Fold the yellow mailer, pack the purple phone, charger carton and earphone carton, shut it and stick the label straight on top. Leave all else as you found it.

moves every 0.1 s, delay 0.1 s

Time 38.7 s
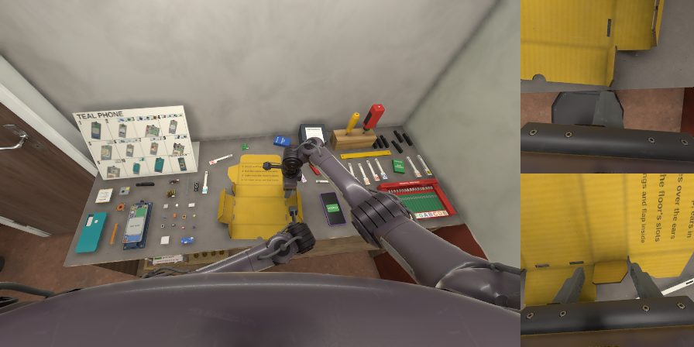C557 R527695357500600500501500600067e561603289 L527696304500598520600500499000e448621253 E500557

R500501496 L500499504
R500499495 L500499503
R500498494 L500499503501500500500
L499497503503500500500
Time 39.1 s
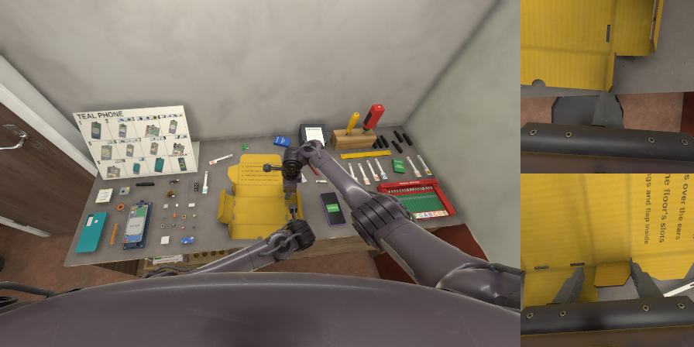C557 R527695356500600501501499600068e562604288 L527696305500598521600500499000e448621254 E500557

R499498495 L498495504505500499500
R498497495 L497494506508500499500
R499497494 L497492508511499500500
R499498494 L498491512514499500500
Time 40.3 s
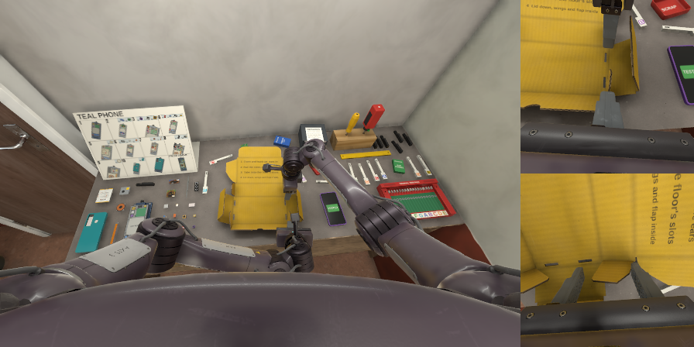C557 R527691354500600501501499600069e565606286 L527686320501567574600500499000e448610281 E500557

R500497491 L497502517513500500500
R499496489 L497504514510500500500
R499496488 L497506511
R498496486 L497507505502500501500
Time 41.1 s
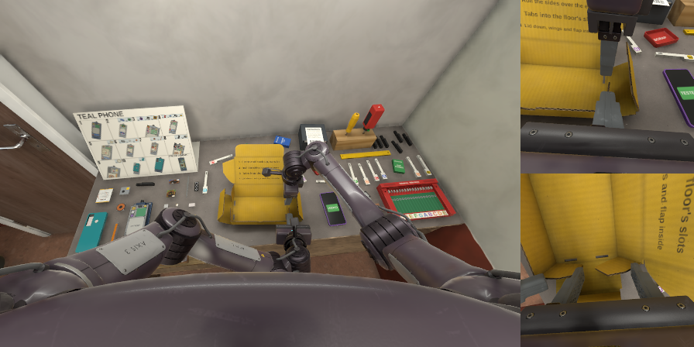C557 R526687345500600501501499600068e567610280 L527685325501556583600499499000e454608283 E500557

R499501482
R500503484
R500503486
R500503491
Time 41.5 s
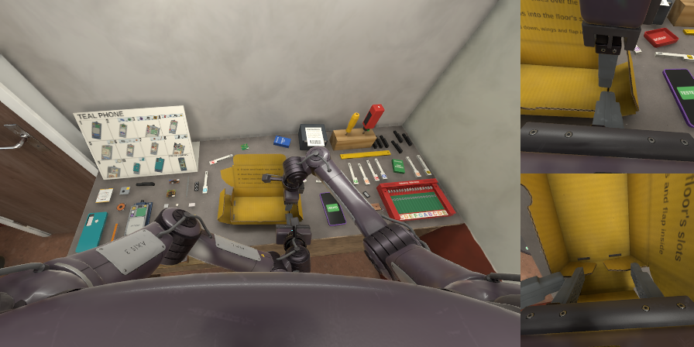C557 R526687340500600501501499600067e569613276 L527685325501556583600499499000e454608283 E500557

R500502495
L497507500
hold
R500502498499499500500 L497507499498500501500
R499502502 L496505497495500501500
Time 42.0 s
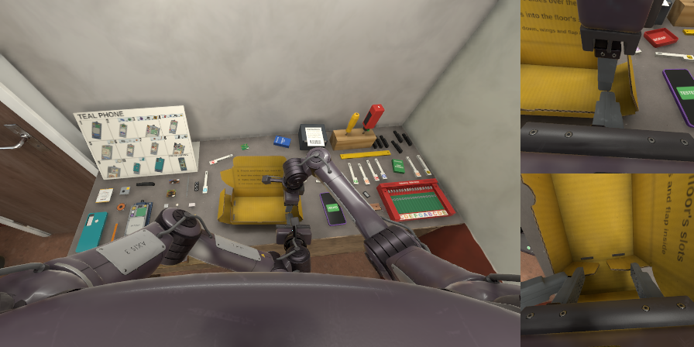C557 R526687340500600501501499600067e569613276 L527685325501556583600499499000e454608283 E500557

R499501507499498500500 L496503494492500501500
R499501512 L497502490489500501500
R499502514 L497500487487500500500
R499504512 L497498483485500500500
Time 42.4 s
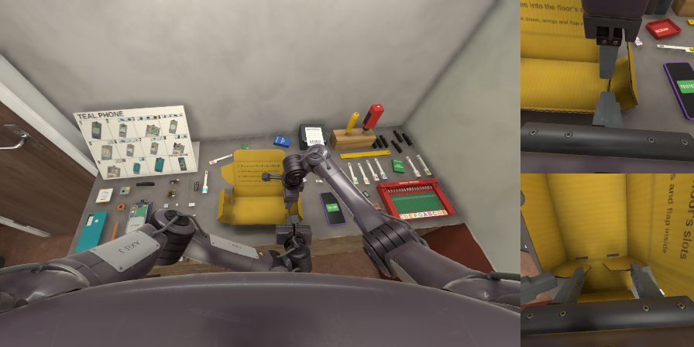C557 R526686344500600501499499600067e567610280 L527685321501566575600500499000e448610281 E500557

R499505509 L498496480484500500500
R499506506 L499496480487500500500
R500505504 L499496484491500500500
R500503502 L500497491495500500500
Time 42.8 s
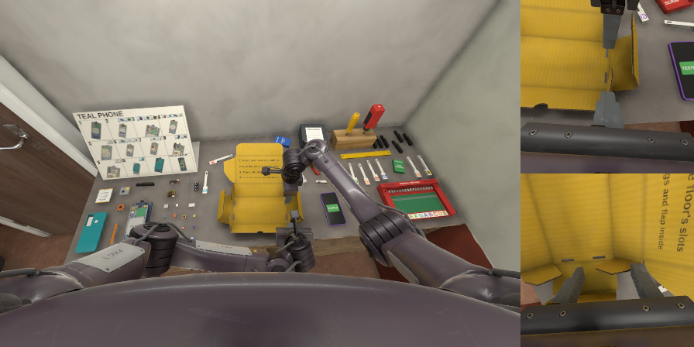C557 R526688348500600500499500600067e566608283 L526684313501580560600500499000e441613275 E500557

hold
hold
hold
hold
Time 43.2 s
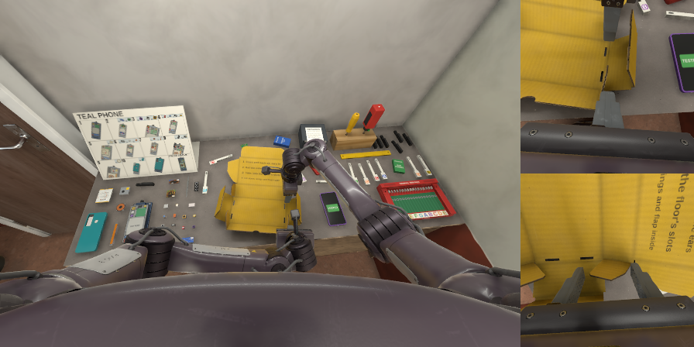C557 R526688349500600500499500600067e565608283 L526684312501582557600500499000e441614274 E500557

L499503495499502500500
L498506490498504500500
L498508488498504500500
L498508490498504501500
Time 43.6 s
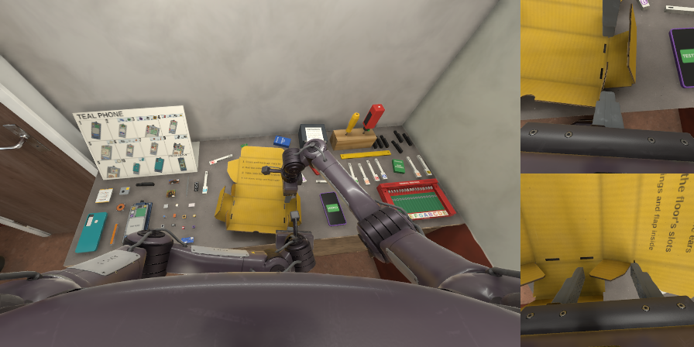C557 R526688349500600500499500600067e565608283 L526685310503583556600500495000e439615272 E500557

L498507496
R500500499 L499505501499501500500
L500503503
L500503503
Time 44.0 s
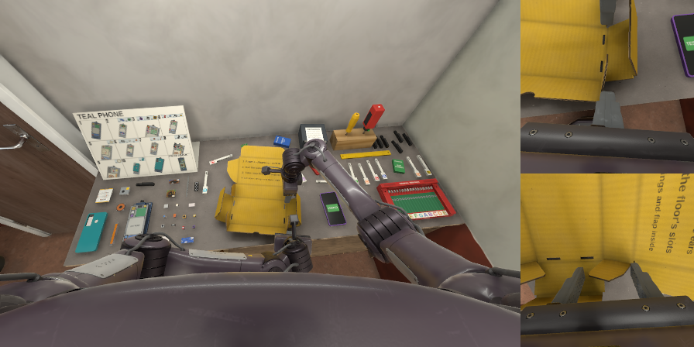C557 R526688349500600500499500600067e565608283 L526689309504584554600500492000e439615271 E500557

L500502503
R500499497500501500500 L499501502
R499499490500505500500 L494500502502500500500
R498499484500508500500 L490500503503500500500
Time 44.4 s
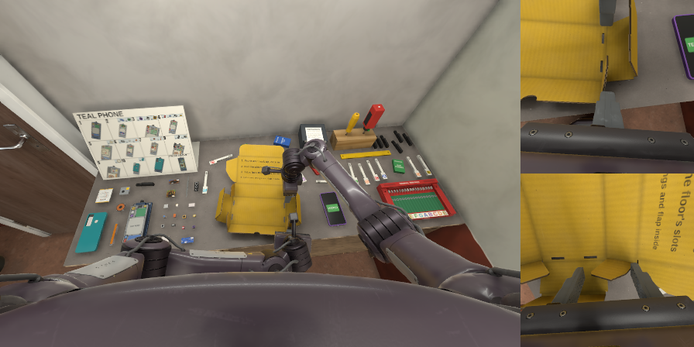C557 R526688349500600500501500600067e566609282 L526689310504584554600500492000e439615271 E500557

R498500487500506500500 L492499505504500499500e494495509
R499501493 L495499506505500499500
L497498507507500500500
L499497508508500500500
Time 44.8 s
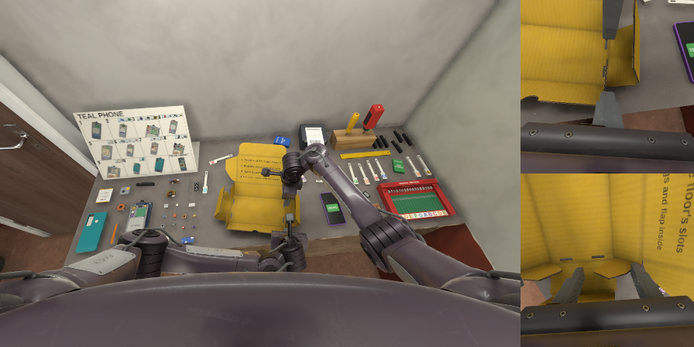C557 R525688346500600501508499600068e566610280 L523689313505579561600500492000e438613276 E500557

L499496509509500499500
L499497510510500499500
L500498510510499500500
L500500510509499500500
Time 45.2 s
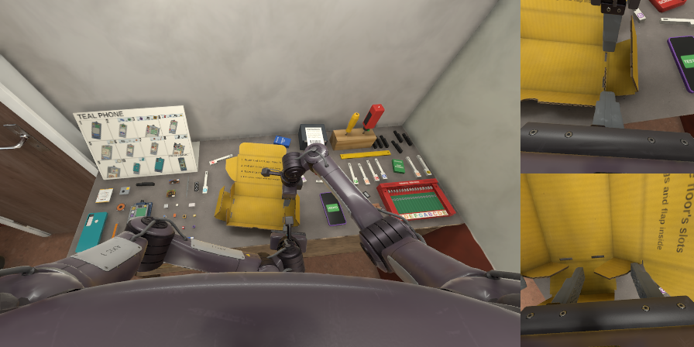C557 R525688346500600501508499600068e566610280 L523687315506571570600500491000e443610281 E500557

L500501509509500499500
L499502509509500499500
L499503509508500499500
L499504508507500500500
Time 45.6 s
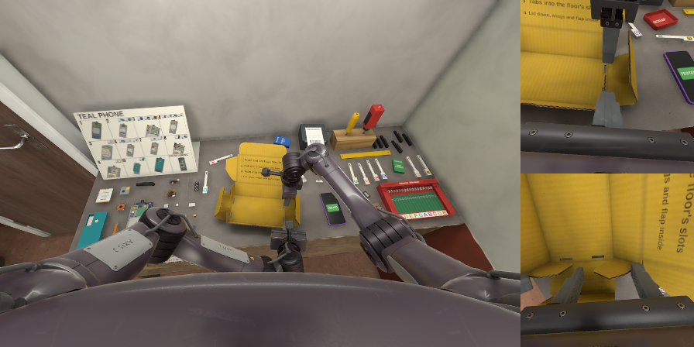C557 R525688346500600501508499600068e566610280 L524686319507560580600500492000e448608284 E500557

L499504506
L499505504501500500500
R499501494
R499500491 L498505500
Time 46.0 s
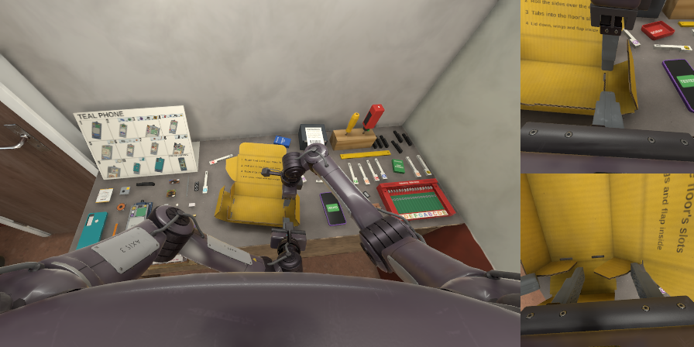C557 R525688346500600501508499600068e567611280 L524686321507557582600500492000e450607284 E500557

R499499487
R499499484
R499500482
R498501483
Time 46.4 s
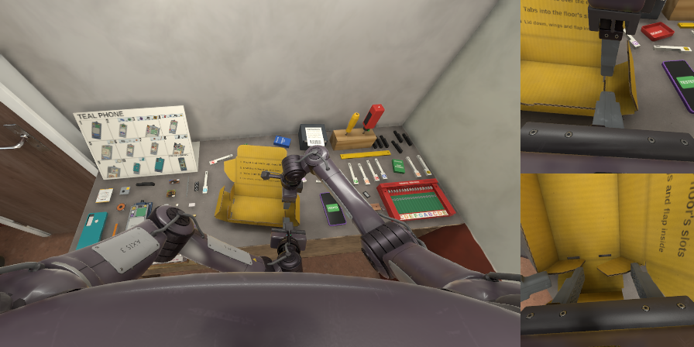C557 R525687341500600501508499600068e568613275 L524686321507556582600499492000e450607284 E500557

R498502485
R499503487
R499502491
hold
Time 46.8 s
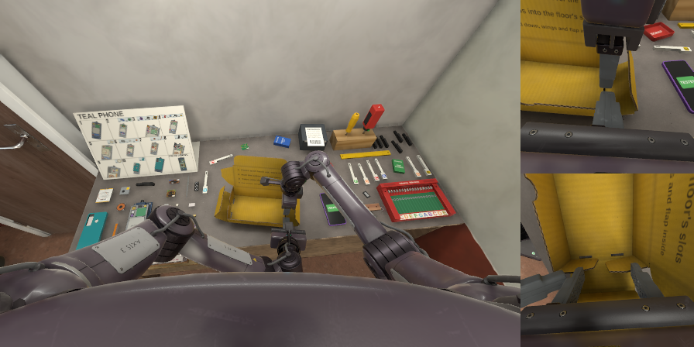C557 R525687336500600501508499600068e568614272 L524686321507556582600499492000e450607284 E500557

R500502497
hold
R500502498499500500482 L498505500
R500504497 L498504501
R499506497
R499507497 L498502502
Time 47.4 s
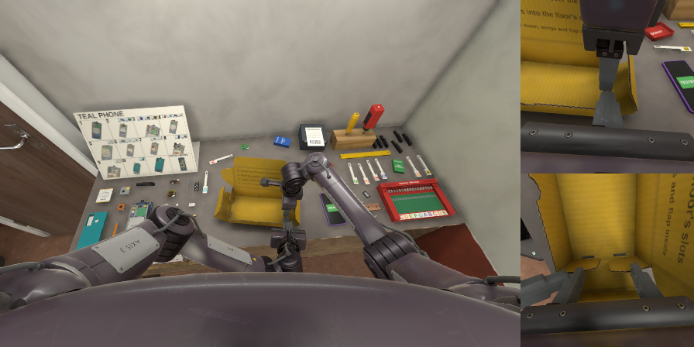C557 R524687336500600501508499600067e568614273 L524686322507557582600500492000e450607284 E500557

R498509496 L498500502
L498497498
L498494496
hold
